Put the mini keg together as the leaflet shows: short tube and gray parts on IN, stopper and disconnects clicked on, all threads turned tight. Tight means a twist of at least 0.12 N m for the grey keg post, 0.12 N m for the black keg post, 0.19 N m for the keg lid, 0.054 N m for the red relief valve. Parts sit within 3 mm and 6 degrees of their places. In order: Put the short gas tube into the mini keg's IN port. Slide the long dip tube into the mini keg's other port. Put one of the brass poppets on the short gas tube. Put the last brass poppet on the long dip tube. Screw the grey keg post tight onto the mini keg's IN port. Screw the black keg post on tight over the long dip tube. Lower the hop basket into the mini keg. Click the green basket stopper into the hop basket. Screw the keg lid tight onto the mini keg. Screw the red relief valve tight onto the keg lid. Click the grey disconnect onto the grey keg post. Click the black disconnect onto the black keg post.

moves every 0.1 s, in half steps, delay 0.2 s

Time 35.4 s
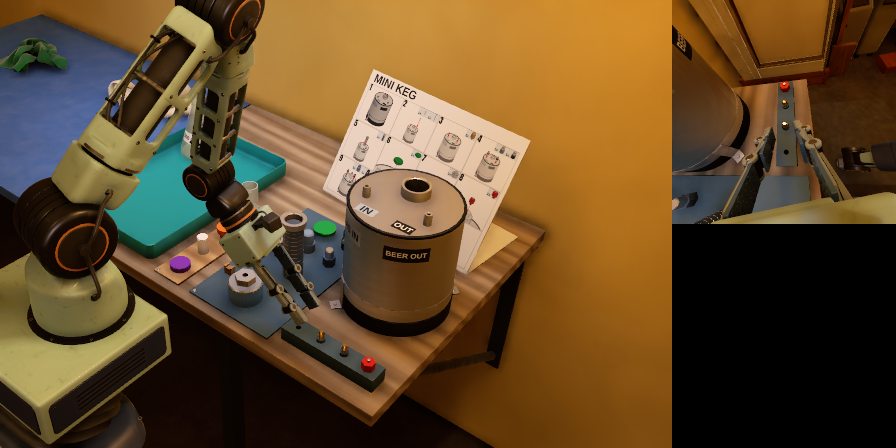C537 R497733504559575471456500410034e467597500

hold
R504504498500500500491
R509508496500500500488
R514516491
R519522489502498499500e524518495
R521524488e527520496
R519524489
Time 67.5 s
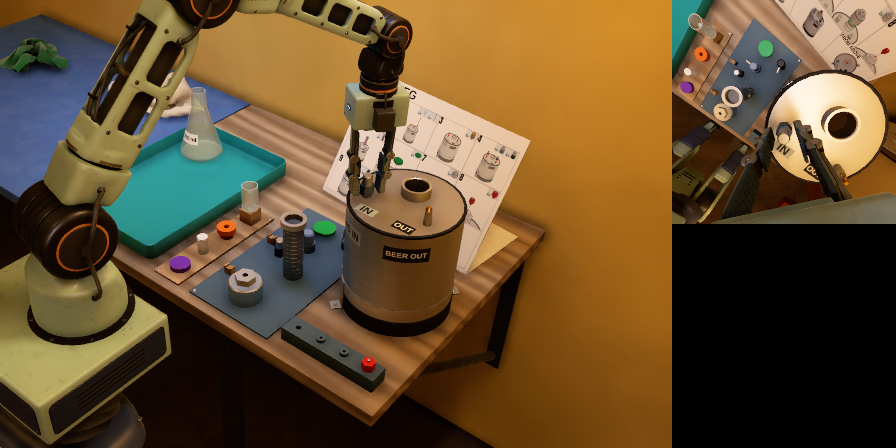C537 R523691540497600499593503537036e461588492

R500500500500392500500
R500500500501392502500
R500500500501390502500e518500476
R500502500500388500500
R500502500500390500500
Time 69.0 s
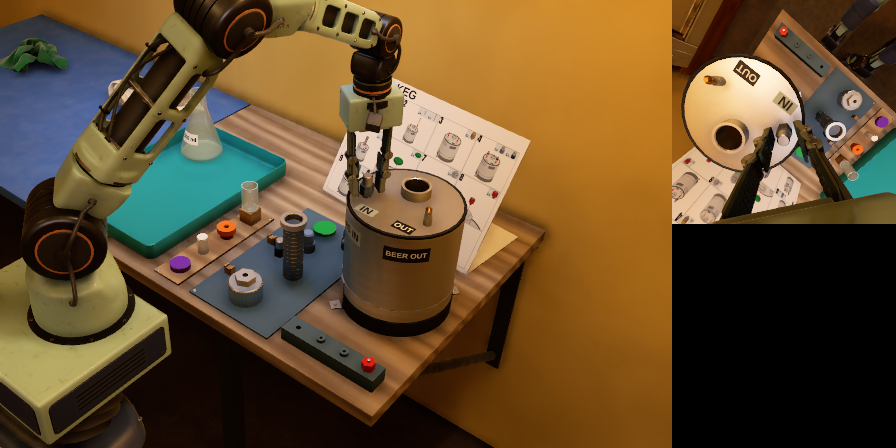C537 R523691540503600501407503463036e472590475

R500502500500392500500
R500502500500390500500
R498500501500398500472
R500500500500438500500
R502500499500482500500
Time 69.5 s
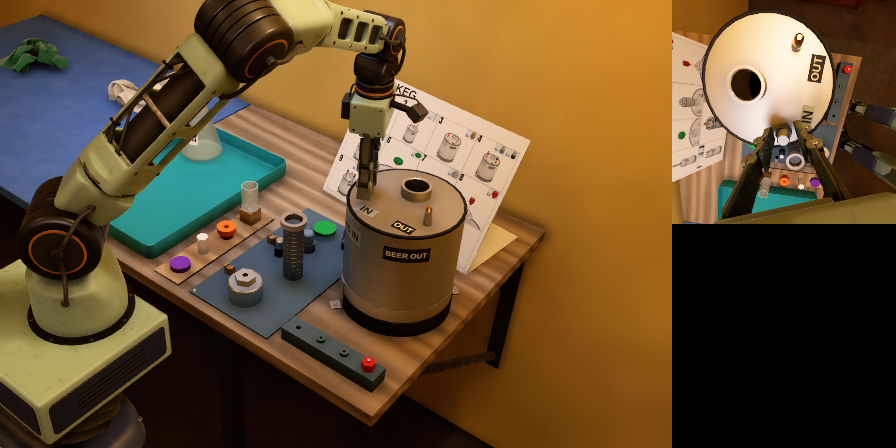C537 R523691540501600503485503401036e479594468

R500500500500520500500
R500500500500550500500
R500500500500578500500
R500500500500600500500
R500500500500608500500e479486521
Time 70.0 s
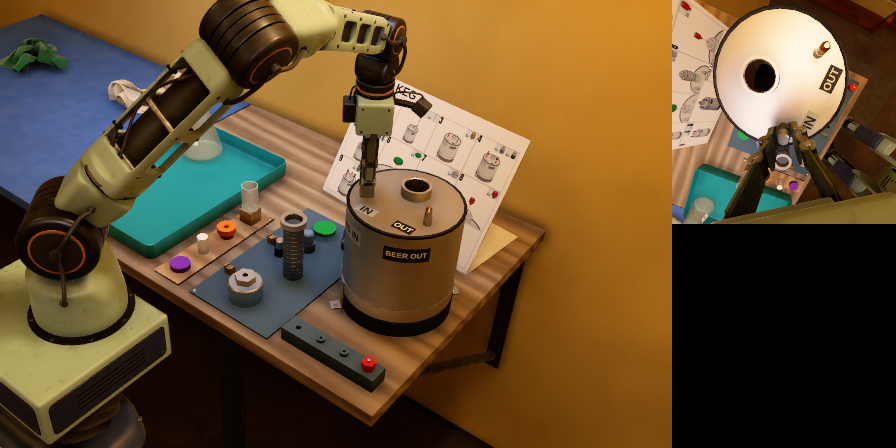C537 R523691540500600503495503400022e479594468

R500500500500608500500
R501500497500610500500
R501500497500610500500
R501500497500610500500
R501500497500610500500
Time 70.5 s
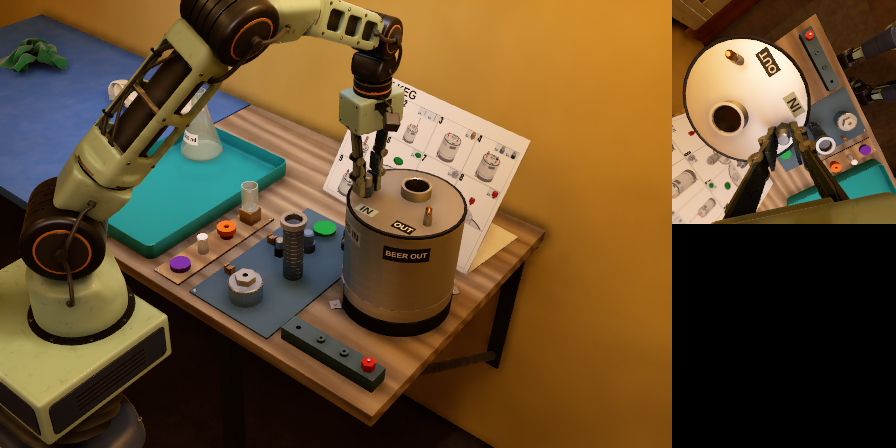C537 R523691540502600501413503451022e473590474

R501500497500610500500
R501500497500610500500
R500500496500610500500e489498519
R500500496500610500500
R500500496498610501500
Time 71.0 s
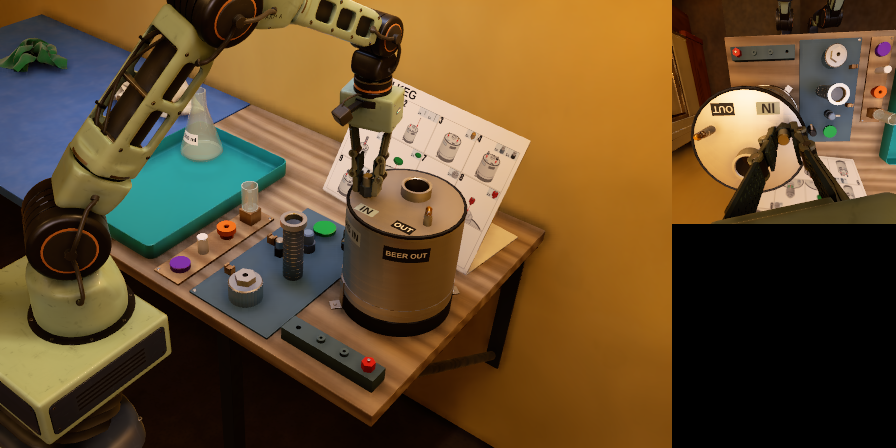C537 R524691540502600499413502550022e467588481

R498500496498612501500
R498498496497610499500
R498498496497610499500
R498498496498608501500
R498498496498610501500e493500514
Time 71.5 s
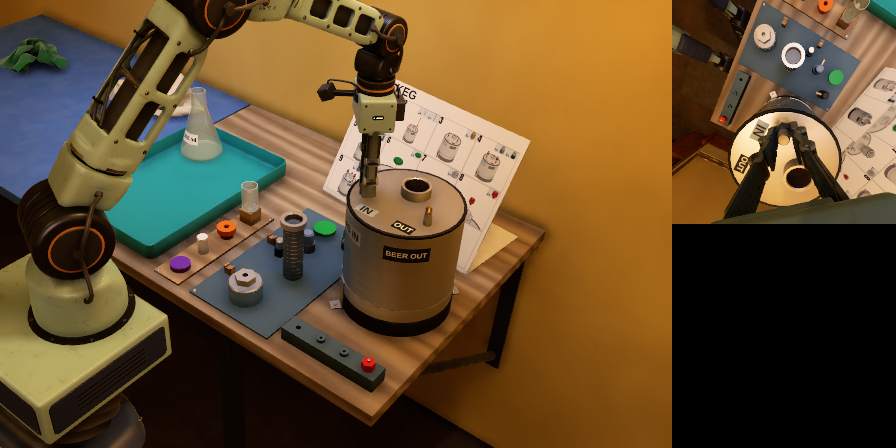C537 R524691540500600498501502600022e464588487

R498498496498610501500
R498498496498610501500
R499498498498610501500
R499498498500610500500
R499498498500608500500
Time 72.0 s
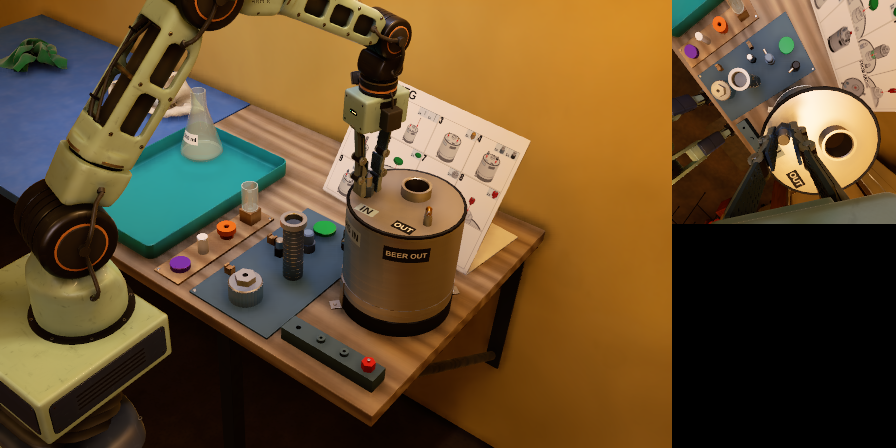C537 R524692540498600499586502550022e461588491

R499498498498602501500
R499498498500566500500
hold
hold
hold
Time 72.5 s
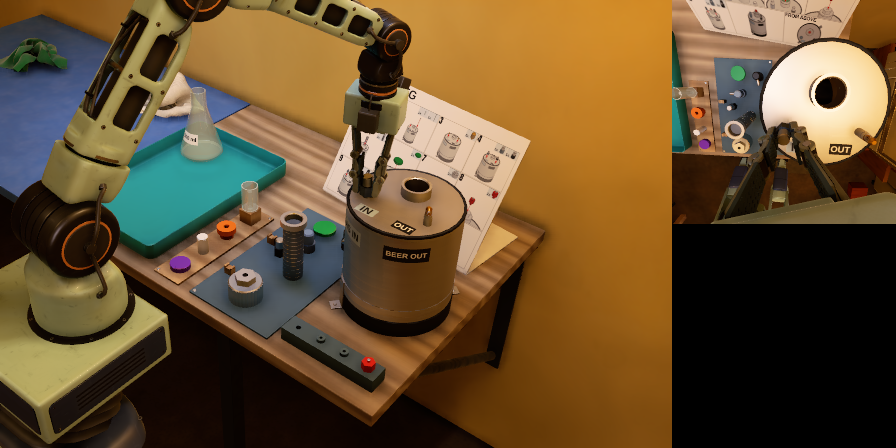C537 R523692540498600501593503463022e457588495

R500498500500498500514
R500498500498494501500
R500498500498476501500
R500502500500452500500
R499502498501422502500e516500482
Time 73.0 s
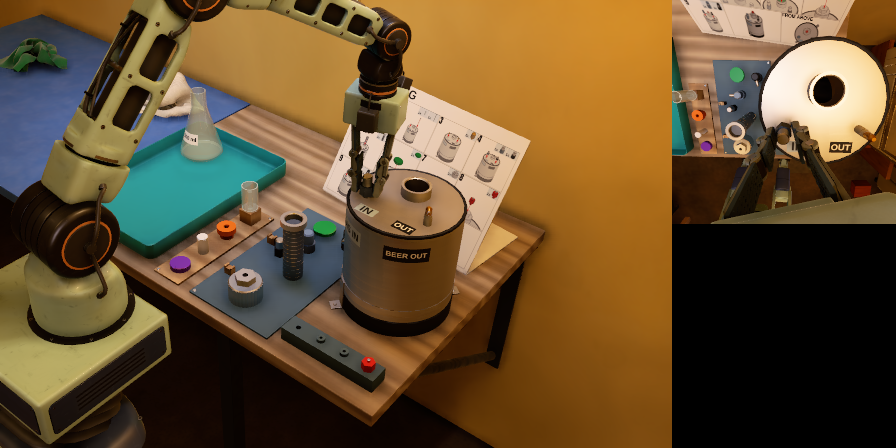C537 R523691540498600501593502464033e457588495

R497500499501400502500
R500500500500394500500
R501500502500392500500
R500500500500390500500
R500500500500390500500
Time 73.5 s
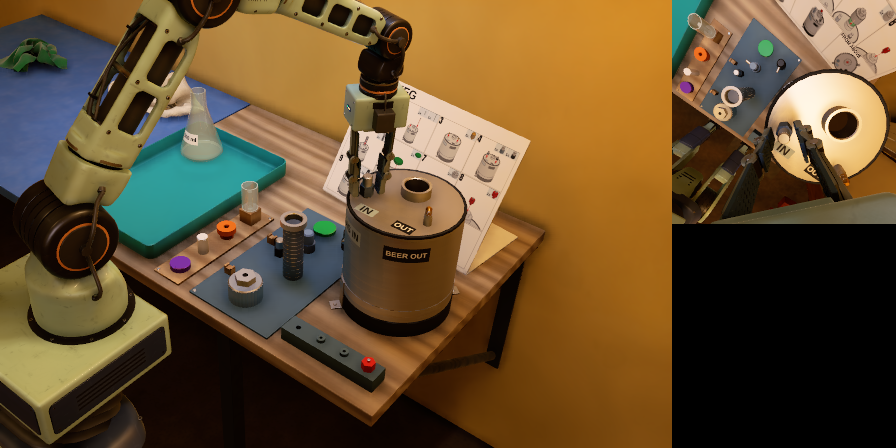C537 R523691540498600499593503537036e461588492

R500500500500390500500
R500500500500390500500
R500500500499390503500e516502477
R500500500498390501500
R500502500500390500500
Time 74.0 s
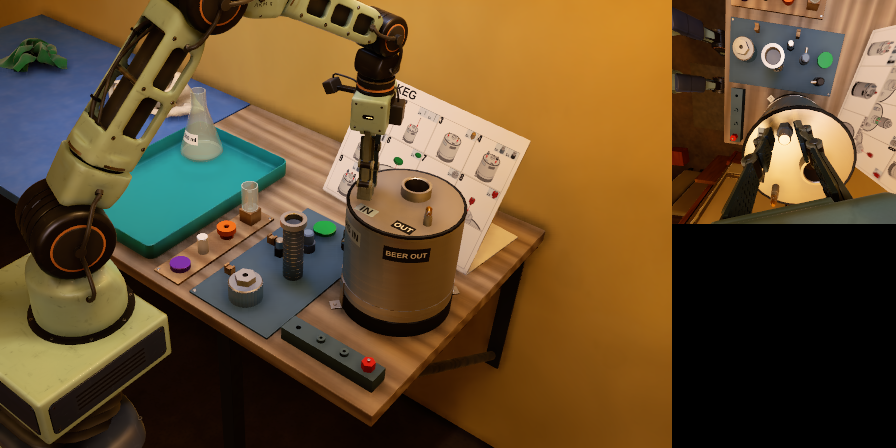C537 R524691540500600497514503599036e463588487

R498500501501390502500
R500498500501390502500
R500500500500390500500
R500502500500390500500
R500500500500390500500e520506473
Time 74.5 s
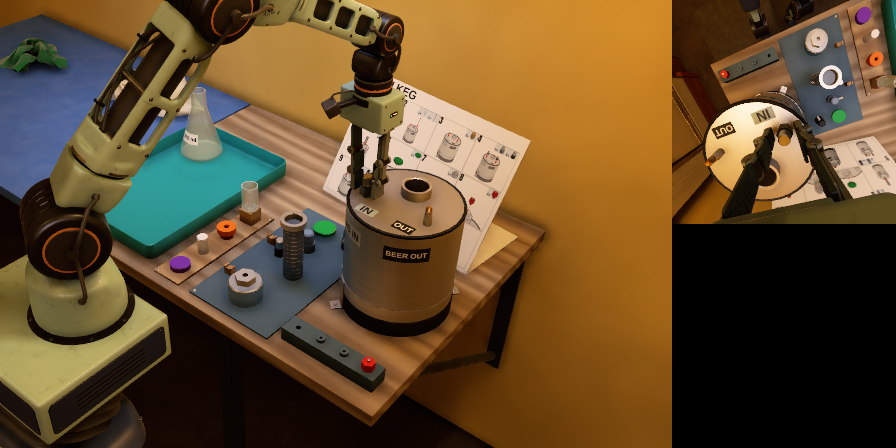C537 R524691540502600498421502562036e467588482

R501500502500390500500
R500500500500392500500
R498502501501392502500
R500500500501390502500
R500500500500390500500
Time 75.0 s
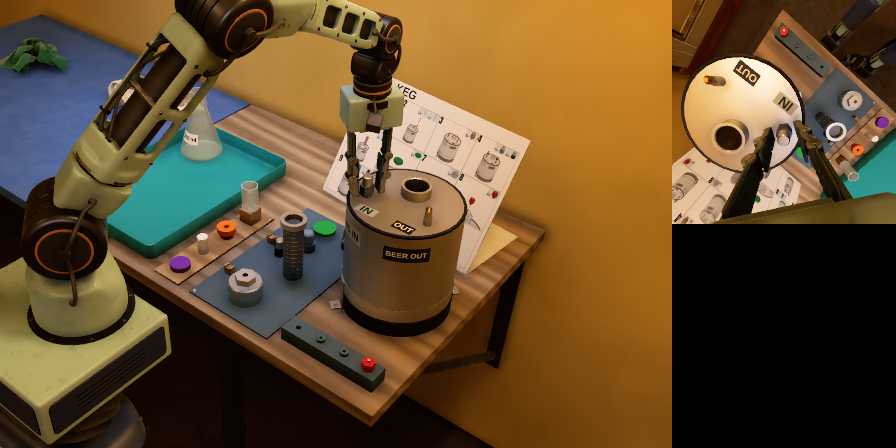C537 R523691540503600501407503463036e472590475

R500500500500390500500e529520473
R498502501500390500500
R502502499500398500472
R500500500500438500500
R500500500500482500500
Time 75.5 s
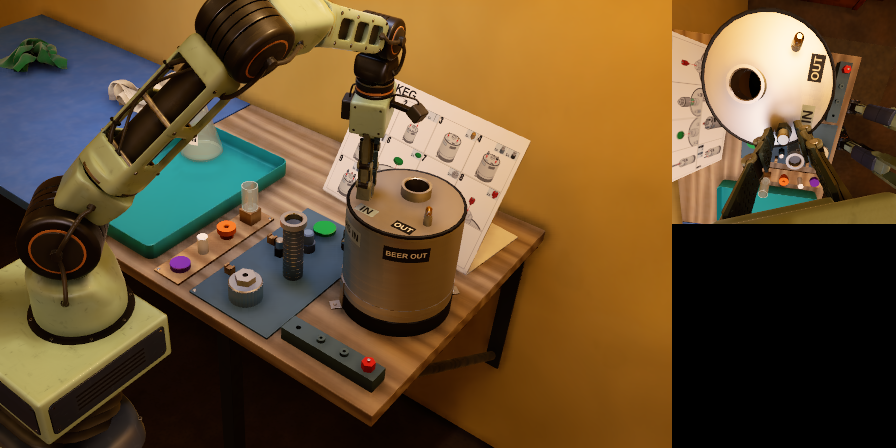C537 R523691540500600502485502401036e479594468

R498500501500520500500
R500500500500550500500
R500500500500578500500
R500500500500600500500
R500500500500610500500
